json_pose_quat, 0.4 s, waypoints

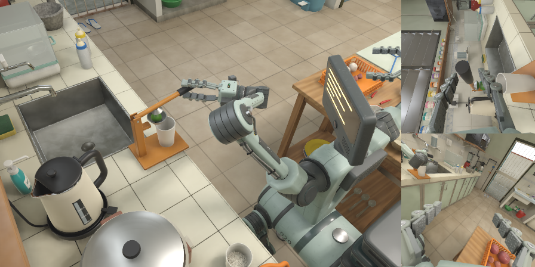R 245 -270 282, 86 42 -29, 48 -86 18, 116. L 521 310 229, 69 72 -3, 14 -16 -98, 52. Camera -146 754 906, 53 -40 -75, -57 -82 3
{"right": {"position": [0.245, -0.270, 0.282], "rotation": [0.080, -0.762, -0.254, -0.590], "gripper": 0.116}, "left": {"position": [0.521, 0.310, 0.229], "rotation": [0.617, -0.689, 0.194, -0.328], "gripper": 0.052}}

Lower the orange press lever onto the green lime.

{"right": {"position": [0.244, -0.270, 0.283]}, "left": {"position": [0.466, 0.300, 0.253], "rotation": [0.557, -0.739, 0.220, -0.309]}}
